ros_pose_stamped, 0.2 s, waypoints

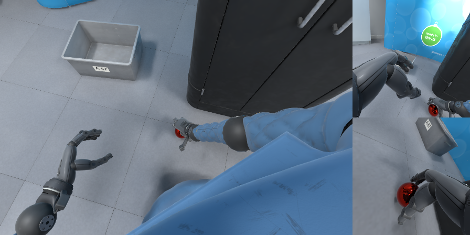R 503 -193 59, -8 -11 -99, 98 17 -10, 96, tips 17 -13 121, 29 106 123, 6 107 124, -13 40 67. L 500 112 441, 10 -80 -58, -99 -2 -15, 62, tips 17 -7 123, 27 -86 125, 6 -86 125, -16 -87 121. Head -30 69. Camera 289 -27 969, 31 -18 -93, -50 -87 0
right_pose: {position: {x: 0.5025, y: -0.1928, z: 0.0593}, orientation: {x: 0.642, y: 0.763, z: -0.067, w: 0.002}}
right_gripper: {position: 0.0960}
right_thumb: {thumb_x: 0.0173, thumb_y: -0.0133, thumb_z: 0.1215}
right_index: {index_x: 0.0291, index_y: 0.1059, index_z: 0.1235}
right_middle: {middle_x: 0.0056, middle_y: 0.1075, middle_z: 0.1240}
right_ring: {ring_x: -0.0131, ring_y: 0.0404, ring_z: 0.0668}
left_pose: {position: {x: 0.4995, y: 0.1121, z: 0.4406}, orientation: {x: 0.610, y: -0.649, z: 0.369, w: 0.267}}
left_gripper: {position: 0.0624}
left_thumb: {thumb_x: 0.0169, thumb_y: -0.0073, thumb_z: 0.1233}
left_index: {index_x: 0.0272, index_y: -0.0862, index_z: 0.1245}
left_middle: {middle_x: 0.0056, middle_y: -0.0863, middle_z: 0.1247}
left_ring: {ring_x: -0.0161, ring_y: -0.0865, ring_z: 0.1211}
head: {pan: -0.525, tilt: 1.200}

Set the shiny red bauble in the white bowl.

right_pose: {position: {x: 0.4821, y: -0.1982, z: 0.0493}, orientation: {x: 0.644, y: 0.761, z: -0.073, w: -0.006}}
right_thumb: {thumb_x: 0.0178, thumb_y: -0.0134, thumb_z: 0.1218}
right_index: {index_x: 0.0289, index_y: 0.1059, index_z: 0.1239}
right_middle: {middle_x: 0.0056, middle_y: 0.1073, middle_z: 0.1240}
right_ring: {ring_x: -0.0130, ring_y: 0.0405, ring_z: 0.0681}
left_pose: {position: {x: 0.4987, y: 0.1122, z: 0.4414}, orientation: {x: 0.610, y: -0.648, z: 0.370, w: 0.267}}
left_gripper: {position: 0.0622}
left_thumb: {thumb_x: 0.0165, thumb_y: -0.0079, thumb_z: 0.1237}
left_index: {index_x: 0.0270, index_y: -0.0857, index_z: 0.1247}
left_middle: {middle_x: 0.0056, middle_y: -0.0866, middle_z: 0.1245}
left_ring: {ring_x: -0.0160, ring_y: -0.0861, ring_z: 0.1211}
head: {pan: -0.527, tilt: 1.197}
